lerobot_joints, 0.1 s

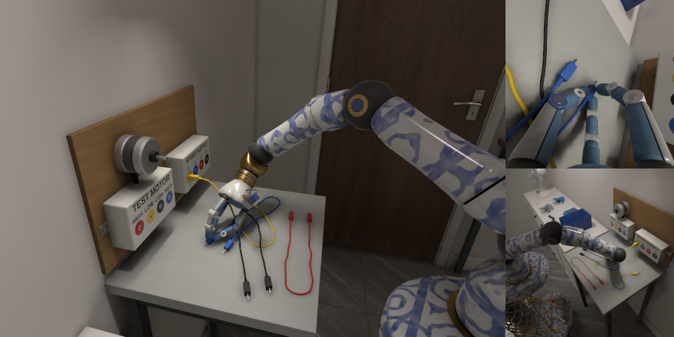R joints 18 61 10 69 42 66 -64, 640 59 19, 5 74 -67, 88 29 39, 14, tips 0 -10 150, 18 10 147, -10 11 152. Torso joints 523. Camera 205 516 505, 52 -74 -43, -81 -58 2
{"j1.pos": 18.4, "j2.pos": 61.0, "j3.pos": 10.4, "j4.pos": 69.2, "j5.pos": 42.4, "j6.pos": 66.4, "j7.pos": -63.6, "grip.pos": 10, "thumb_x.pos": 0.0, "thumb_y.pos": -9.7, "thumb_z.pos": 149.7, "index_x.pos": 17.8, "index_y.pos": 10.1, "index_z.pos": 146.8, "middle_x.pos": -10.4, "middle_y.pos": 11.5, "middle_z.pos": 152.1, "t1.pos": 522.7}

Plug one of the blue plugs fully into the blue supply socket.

{"j1.pos": 18.7, "j2.pos": 60.9, "j3.pos": 10.3, "j4.pos": 69.4, "j5.pos": 42.4, "j6.pos": 66.4, "j7.pos": -63.7, "grip.pos": 0, "thumb_x.pos": 0.0, "thumb_y.pos": -3.7, "thumb_z.pos": 147.1, "index_x.pos": 17.8, "index_y.pos": 10.5, "index_z.pos": 146.4, "middle_x.pos": 0.5, "middle_y.pos": -3.3, "middle_z.pos": 145.0, "t1.pos": 522.6}
